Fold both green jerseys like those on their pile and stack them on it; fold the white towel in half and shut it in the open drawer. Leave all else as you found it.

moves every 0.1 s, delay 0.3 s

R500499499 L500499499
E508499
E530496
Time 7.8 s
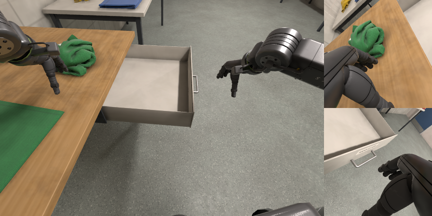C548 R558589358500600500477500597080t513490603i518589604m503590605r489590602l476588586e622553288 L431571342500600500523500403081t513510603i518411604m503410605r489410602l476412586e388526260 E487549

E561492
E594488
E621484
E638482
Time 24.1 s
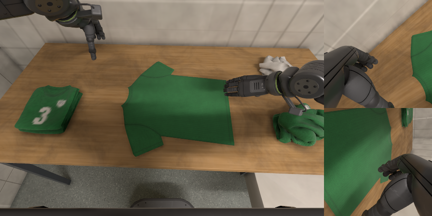C555 R571608339515586549401513506080t513490603i518589604m503590605r489590602l476588586e631556259 L456570357500600500501500400081t513510603i518411604m503410605r489410602l476412586e396524286 E500555

R492498471478504508500
R494498480485502505500
R497498488491501503500
hold
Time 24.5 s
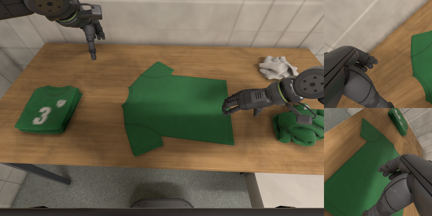C555 R567611322504599511401502512080t513490603i518589604m503590605r489590602l476588586e631556258 L456570357500600500501500400081t513510603i518411604m503410605r489410602l476412586e396524286 E500555

hold
hold
hold
hold
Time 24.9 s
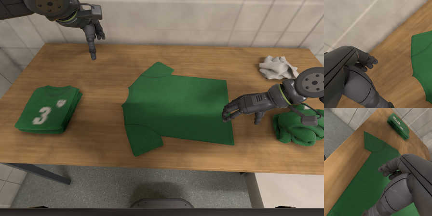C555 R566611318500600500401500513080t513490603i518589604m503590605r489590602l476588586e631556257 L456570357500600500501500400081t513510603i518411604m503410605r489410602l476412586e396524286 E500555

R499499499
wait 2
Rr500499500 L503501494500503500500r500501500
Rt500502501i500498501m500498500r500498500l500499501 L506504488500507500500t500498501i500502501m500502500r500502500l500501501
R499500498t500506502i500497501 L511508481500511500500t500494502i500503501
Rt500502501i500498501r500498500 L514511476500515500500t500498501i500502501r500502500
R499501498t500505501i500498500m500498500r500498500l500498501 L517515471500518500500t500495501i500502500m500502500r500502500l500502501
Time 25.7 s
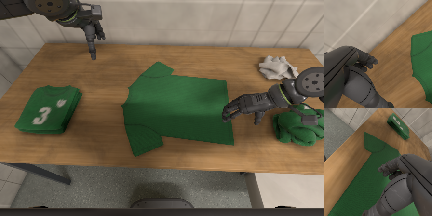C555 R566611318500600500401500513080t513490603i518589604m503590605r489589602l476588586e631556257 L456570356500600500499500400081t513510603i518411604m503411605r489410602l476412586e395524285 E500555

R499503499t500512503i500494502m500496501r500496500l500497502 L518518469500520500500t500488503i500506502m500504501r500504500l500503502
R499504499t500502500i500498500m500499500r500497500l500498501 L519520468500521499500t500498500i500502500m500501500r500503500l500502501
R500505499t500507501i500498500m500497500r500496500l500497502 L519522468500521499500t500493501i500502500m500503500r500504500l500503501
R500506499t500495499i500504499m500499500r500498500l501500500 L518523469499520499500t500505499i500496499m500501500r500502500l501500500e495510498
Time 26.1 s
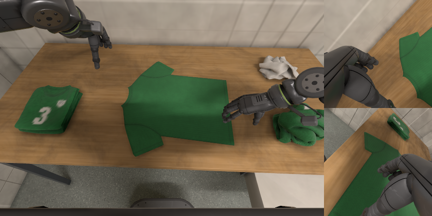C555 R566611318500600500401500513079t513494604i518585606m503587605r490587602l476586587e631556258 L462574348499600500481500402080t513506604i518415606m503413605r490413602l476414587e393527283 E500555

R500506499t500500499i500498499m500496500r500497500l500499501 L517525470499519500500t500500499i500502499m500504500r500503500l500500501e496507499
R499507499m500496500l500498501 L516526472499519500500m500504500l500502501
R499508499m500496500r500496500l500497502 L516527473500518500500m500504500r500504500l500501501
R499510499t500501499i500498500m500496500 L515528474500517499500t500499499i500502500m500504500
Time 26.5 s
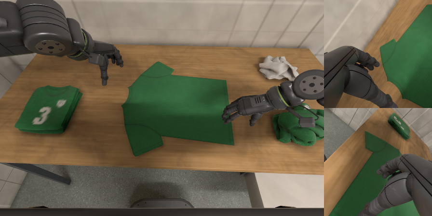C555 R566613318500600500401500513073t513499606i518584606m503584606r490583602l477584588e631557258 L468582337500600500457500410073t513501606i518416606m503416606r490417602l477416588e391531282 E500555

R500510499t500506501i500496501m500498500r500496500l500496502 L514529475500516499500t500494501i500504501m500502500r500504500l500503502
R500511499t500502500i500497500r500498500l500498501 L513530477500516499500t500498500i500503500r500502500l500499500
R500511499t500504500i500498500r500497500l500497501 L512531477499515500500t500496500i500502500r500504500l500503502
R499512499t500513500i500494500m500497500 L512532479500514500500t500487500i500506500m500503500l500504502
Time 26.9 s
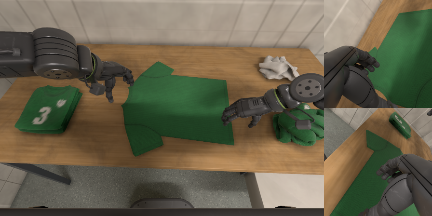C555 R566616318500600500401500513068t513499604i518580605m503579606r490579602l477580590e631558258 L474592328500600501439500421068t513501604i518420605m503421606r490421602l477417588e390535284 E500555

R499512499t500502500i500497500m500495500r500496500l500497501 L511532480500513500500t500498500i500503500m500505500r500504500
R500513499t500501500i500497500 L510533481500513499500t500499500i500503500e506514510
R500514499t500498500i500498500m500495500r500496500l500497501 L509533482500512499500t500502500i500502500m500505500r500503500l500505501
R500514499t500502500i500499500m500500499 L508534483500511499500t500497500m500501500
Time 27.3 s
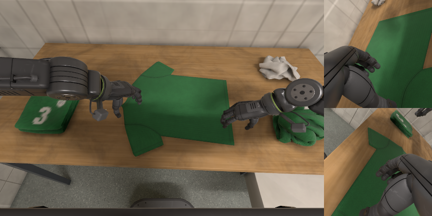C555 R566620318500600500401500513056t513508605i517574606m503578605r490576602l477576591e631559259 L479603321500600500426500433056t513492605i518426606m503422605r490425602l477421590e391540287 E500555

R499515499t500512499i500495500m500498500r500496500l500496500 L508535484500511500500t500487499i500506500m500502500r500503500l500504500
R499516499t500502500i500497500m500496500 L507536486500510500500t500498500i500503500m500504500l500501499
R499519499t500502500i500496500r500495500l500497500 L506537487500510500500t500497500i500503500r500504500l499501499
R500523499t500499500i500497500m500495500l500497500 L505539488500509500500t501488498i500509499m500509499l499499499
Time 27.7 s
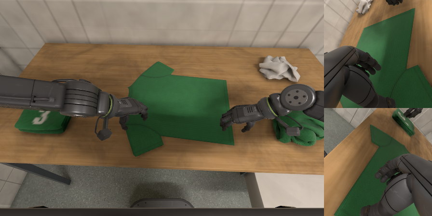C555 R566625318500600500401500513052t513508605i517572606m504573605r490572602l477573592e630560260 L482615315500600500417500444052t513492605i517428606m503427605r490428602l477429593e393546290 E500555

R500527499t500503500i500499500m500499500r500496500l500496500 L504541489500508500500t500500499i500502500m500502500l499495498
R499528499t501514497i500494499m500497499r500497500 L504542490500507500500t500499500i500502500m500502500r500502500l499499498
R499527499t500503500i500496500m500495500r500497500l500498500 L503539492500506500500t499507500i500498500r500502500l499499499
R499523499t500506499i500495500m500497500l500498500e497506508 L502532494500505499500m500501500l500505499e509518505
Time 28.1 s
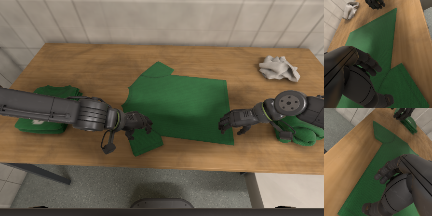C555 R566633318500600500401500513043t513512605i517568606m504569605r490567602l477569592e630563262 L484628311500600500411500455035t513482604i517436605m504433605r490432602l478433594e396555293 E500555

R500518499t501511498i500492499m500494500 L501524495t500502500l500500499e506514503
R500510499t500498500i500499500m499500500l500499500 L500514497l500500499
Rt500494501i500502500m500499500
hold
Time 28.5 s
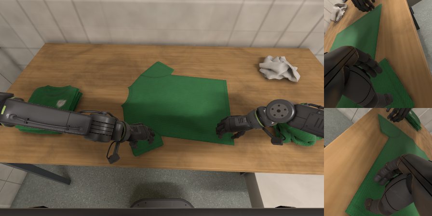C555 R566641318500600499401500513033t513518604i517563605m504565605r490564602l477566592e629565264 L485640309500600500408500461040t513486604i517435605m504434605r490433602l477432593e398562295 E500555

hold
hold
hold
hold
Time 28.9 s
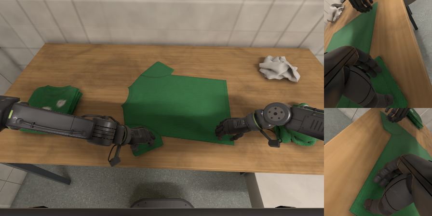C555 R566644318500600500401500513035t513516605i517563605m504564605r490564602l477565592e628566265 L486644309500600500408500462040t513487604i517435605m504434605r490434602l477432592e398564295 E500555

hold
L499499498
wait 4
L500500499
R499501499 L500501499
R499502499 L500502499
L499503499
R500502499 L499503499
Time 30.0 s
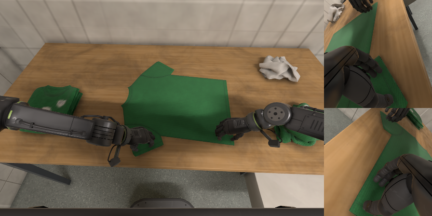C555 R566644318500600500401500513035t513515605i517563605m504563605r490564602l477565592e628566265 L486644308500600500408500462040t513487604i517435605m504434605r490434602l477432592e398564295 E500555

R500502499 L499503499
R500502499
R500502499 L500502499
L500502499
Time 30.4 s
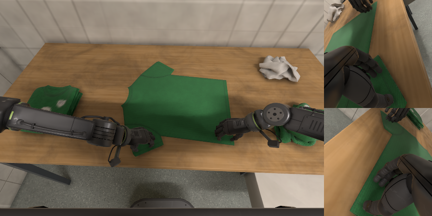C555 R566645318500600500401500513035t513515605i517563605m504563605r490564602l477565592e628566265 L485645308500600500408500462040t513487604i517435605m504434605r490434602l477432592e398565295 E500555

R499502499 L500503499
R499502499
R499502499 L499502499
R500502500 L499502499
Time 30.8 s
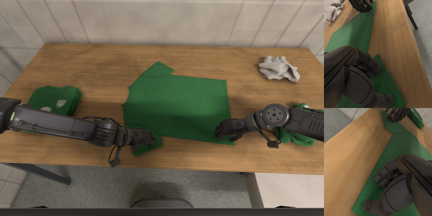C555 R566646318500600500401500513035t513515605i517563605m504563605r490564602l477565592e628566265 L486646308500600500408500462040t513487604i517435605m504434605r490434602l477432592e399565295 E500555

R499502500t500502500i500498500m500498500r500498500l500498500 L499503499t500498500i500502500m500502500r500502500l500502500
Rt500506499m500499500r500494500l500495500 Lt500494500i500503500
R497501499t500503500m500498500r500498500l500499500 L500502499t501484497i500508499m500504499r500506500l500506500
R497501499t500506499i500497500r500495500l500495500 L500502499t502473493i500514497m500507498r500506500l500506500
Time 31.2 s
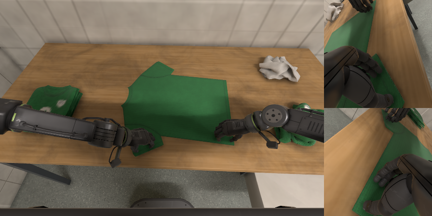C555 R566647318500600500401500513035t513515605i517563605m504563605r490564602l477565592e628567265 L485647308500600500408500462040t513487604i517435605m504434605r490434602l477432592e399566295 E500555

R497502499t501516496i500491498m500495499 L500503499t503470489i500517496m500510498r500507500l500506500
R497502499t502528490i500485496m500492498r500496500l500495500 Li500514496m500510498r500506500l500505500
R497502500t503528488i500484495m500491497r500497500l500497500 L499502499t501490496i500508498m500508499r500506500l500506500
R497501500t502519491i500488496m500492498r500496500l500496500 L499502499t498521508i500493503m500499502r500501500l500501500
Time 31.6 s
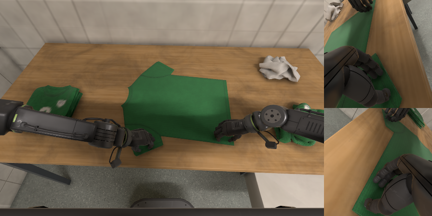C555 R565647318500600500401500513027t513521604i517560605m504561605r490559602l477561592e627567266 L486648308500600500408500462013t514468601i517445604m504440604r490440602l477438592e399567295 E500555

R497501500t501506498i500494499m500494499r500495500l500496500 Lt498519508i500494503m500498502r500501500l500501500
R497500499t498482508i500506503m500503503r500499500l500499500 Lm500498503
R497500499t499485507r500497500l500497500 Lt499505502i500497502m500500502r500503500l500503500
R496501500t500497502i499500500m500501501r500497500l500497500 Lt500499501i500498501m500499501r500505500l500505500
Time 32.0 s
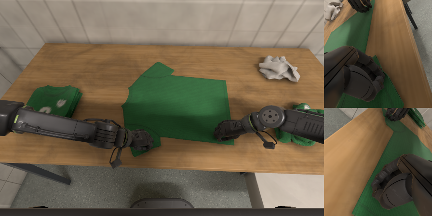C555 R564648318500600500401500513000t514544596i518549602m504552602r490555602l477556592e627568267 L486648308501600500408501462003t514464600i518450603m504447603r490445602l477443592e399567295 E500555

Rt499496502i500499501m500498501 L499503500500500501500t501488496i500504499m500502499r500505500l500505500
R496502500 L499502500t503477490i500510496m500505498r500504500l500504500
R497501500t499497503m500498502r500497500l500498500 Lt503474487i499513495m500507498
R497501500t500497501i500500501m500500501l500497500 Lt502482490m500506498r500502500l500502500
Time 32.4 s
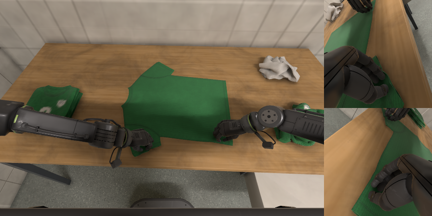C555 R563648318500600500401500513005t513534602i517550604m504552604r490551602l476553592e627568268 L486648309501600500408501462009t513470603i517450604m504447605r490448602l477446592e399567295 E500555

R497502500t501509497i500496499m500499500r500496500l500496500 Lt502489494i499509496
R496502500t502522490i499488496m500495498r500496500l501495500 Lt500513506i501497502m500498502r500502500l500502500
R496501500t503529485i499485493m500493497 Lt500510506i501499502m500500502r500505500l500505500
Rt503522487 Lt500508505m500501502r500505500
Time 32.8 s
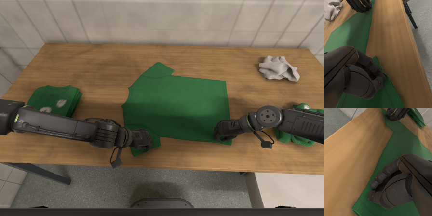C554 R563648318500600500401500513004t513532604i517548605m504548605r490548602l476550592e627568268 L486648309500600500408500462000t512456598i517452603m503452603r490451602l477449592e399567295 E500555

R499501499r500498500 Lt500501502i500501501m500502501r500505500l500505500
Rt505518489l500499500 Lt500499501i500502501m500503501r500505500l500505500
R500499499t501494504i503498501m500499502r500495500l500495500 L499500499t500498501i500503501m500504501r500505500l500505500
Rr500495500 Lt500497500i500504500m500504500r500505500l500504500
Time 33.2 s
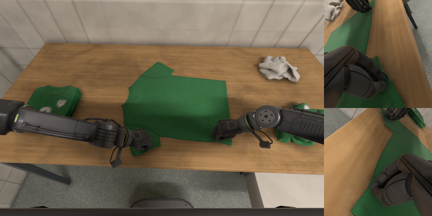C555 R562648318500600500401500513000t511542600i515546604m503545603r490545602l477546592e626569268 L486648309500600500408500462000t512464603i518453604m503452604r490455602l477453592e399567295 E500555

R499500500t501496504m500498502r500495500l500495500 Lt501495500i500505499m500505500
Rt501500502i501495500m500496501 Li500506499m500506500
Rt501503500i500495499m500495500
R500501499t501504500i500494499m500495500 Li500506498m500505499
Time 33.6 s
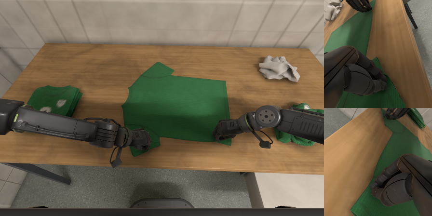C555 R562648318500600500401500513000t512537603i517546605m503545605r490540603l477541592e626568268 L486647308500600500408500462000t512464605i518455606m503455606r490461603l476459592e399567295 E500555

Rt501507498m500498499 Lt502485495i499507497m500504497
Rt502519492i499489495m501496497 Lt504473489i498513495m501506496
Rt505532484i497481491m501491495 Lt506463480i497518491m501508494
Rt506534481i497479490m501490495 Lm501508495
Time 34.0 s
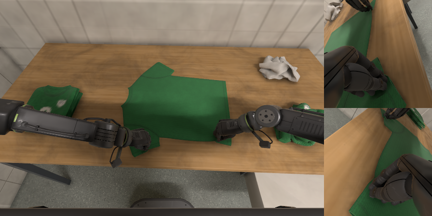C555 R561648318500600500401500513000t512537605i518544606m503541606r490538603l477540592e626569268 L486647309500600500408500462000t512464606i518457606m503460606r490462602l476460592e399567295 E500555

L500501500
Rt505529483
R500499499 L500499499
R500498500 L500497499t505471482
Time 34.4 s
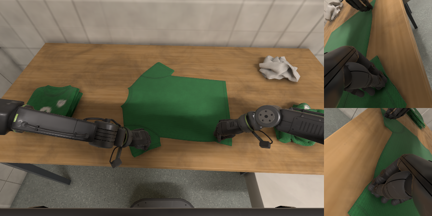C555 R561648318500600500401500513000t512543603i519542605m504540605r490538603l477540592e626569268 L486648308500600500408500462000t512457604i519458605m505459605r490462602l476460592e399567295 E500555

R500496500 L500493500
R500493501 L500490500
R500491501 L500488501
R500490500 L499487501
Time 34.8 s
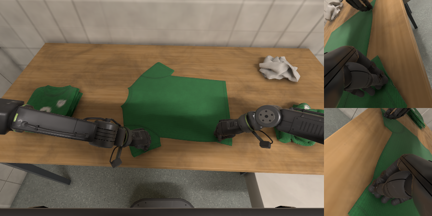C555 R561647318500600500401500513000t511543603i518541605m503540605r490538603l477540592e627568268 L486647309500600500408500462000t512456603i519458605m504459605r490462602l476460592e399566295 E500555

R499490500 L499486501
R499490500 L499487501t500504501i499500500m499499500r500496500l500499500
R499492501t501494501i500501500m500502500r500504500l500504500 L500489500t500507501l501496500
R500494500t500493500i501501500 L500492500
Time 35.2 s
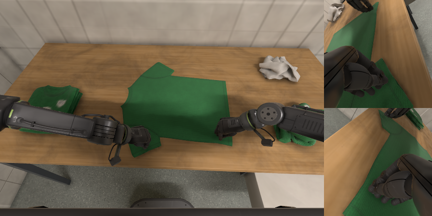C555 R562644319500600500401500513000t511543603i518541605m503540605r490538603l477539592e627567267 L486642309500600500408500462000t512456603i519458605m504459605r490462602l476460592e398563295 E500555

R500496500i501501500 L500495500t501497498i499505499m500501500r500498500
Rt500500498i500497499m499500500 Lt501498498i499504498l500499500
Ri500497499 Lt500500499i500502499m499499500
Lt500502500m499499501
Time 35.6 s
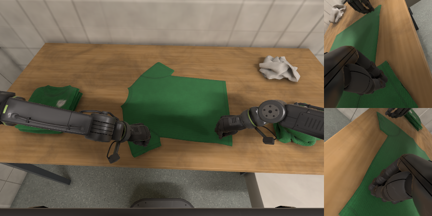C555 R562642319500600500401500513000t512540603i519544606m503541605r490541602l477543592e627566267 L486639310500600500408500462000t512461604i519456606m503459605r490458602l477456592e398560295 E500555

Rm500501501
Lt500499499
Lt500500499i500499500
Lm500498500
Lt500499499
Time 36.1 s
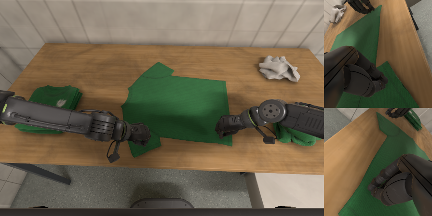C555 R562642319500600500401500513000t512540602i520542605m503541605r490542603l477543592e627566267 L486639310500600500408500462000t511462603i519459605m503459605r490458602l477456592e398560295 E500555

Ri500499500 Lt500498499m500499500
Rt500499500r500501500l500501500 Lt500499500i501499501m499499501
Rt499496500i500501500m499503500r500503500l500503500 Lt500503500i502495502m499497501r500498500l500498500
Rt499492501i500505501m499506501r500505500l500503499 Lt500507501i501493501m499494501r500495500l500496500
Rt499491501i500506501m499507501r500505500l500504499 Lt499509501i500493501m500493501r500495500l500495500
Ri500505501l500504500 Lt500506501i499495500m500495500
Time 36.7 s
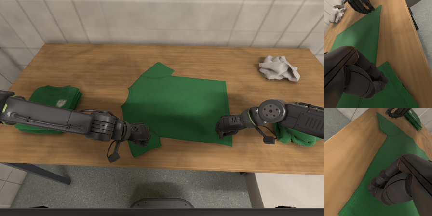C555 R562642319500600500401500513000t512539602i520543606m503541605r490542602l477544592e627566267 L486639310500600500408500462000t511462602i519458605m502459605r490458602l477456592e398560295 E500555

Rt501497501i501506501 Li500495500m500498500r500498500
R499499498t501496501i500506500m500504500r500504500l500505500 Lt501503501i500494500m501497500r500496500l500496500
R498499498i500506500 Li500494500m501497500
Rt501496500i499504499m500504500r500504500l500504500 L500499500t501504500i500493499m501496499r500495500l500495500
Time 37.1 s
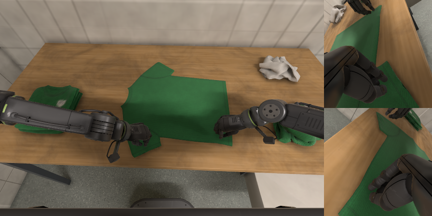C555 R562642319500600500401500513002t511530603i519544606m502547606r490548602l477549592e627566267 L486639310500600500408500462004t511470603i519455606m502452606r490453602l477451592e398560295 E500555

R498499498t501495501i500510500m501505500r500504500l500505500 L501499500t501505500i500493499m501495499r500495500l500495500
R498499498t501498500i500508500m500502500r500502500l500502500 L501500500t501502500m500498500r500498500l500498500
R498500498t501494501i499511500m502506500r500507500l500507500 Lt501506501i499492499m500494500r500494500l500494500
R498500498t500498500i499504499m501503499r500503500l500503500 Lt501504500i499495499m500496500r500496500l500496500
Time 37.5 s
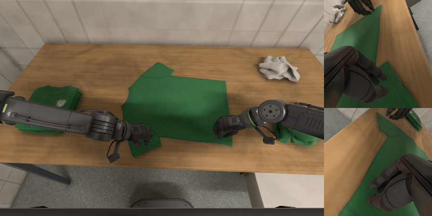C555 R561642319500600500401500513009t512527604i518547606m502551606r490551602l477553592e627566267 L486639310500600500408500462011t512473604i518451607m503449605r490449602l477447592e398560295 E500555

R497499498t500492501i499507499m501508500r500508500l500508500 L501500500t500508501i499492500m500492500r500491500l500491500
Rt500498500i500501499m500502500r500502500l500502500 Lt500503500i500497500m500497500r500497500l500497500
R498499499t500493500i500506500m500507500r500507500l500507500 Lt500507500i500493500m500493500r500493500l500493500
Rt500493500i500507500m500507500r500507500l500506500 L500500499t500506500i500494500m500494500r500494500l500494500
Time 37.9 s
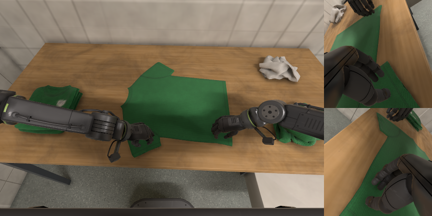C555 R561642319500600500401500513022t512522605i518557606m503557605r490557603l477559592e627567267 L486639310500600500408500462024t513479604i518442605m503442605r490442602l477440592e399560296 E500555

Rt500493500l500506500 Li500494500
L500500499
hold
Rl500501500
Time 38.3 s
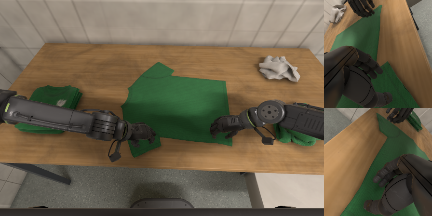C555 R560642319500600500401500513036t512515605i518564605m503564605r490564603l477566592e627567267 L487639310500600500408500462037t512485605i518436605m503435605r490435602l477433592e399560296 E500555

hold
Rt500496500i500504500m500504500r500504500l500504500 Lt500504500i500496500m500496500r500496500l500496500
R499499498l500504500 L500500499t500505500
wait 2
R499500499 L499500499500500499500
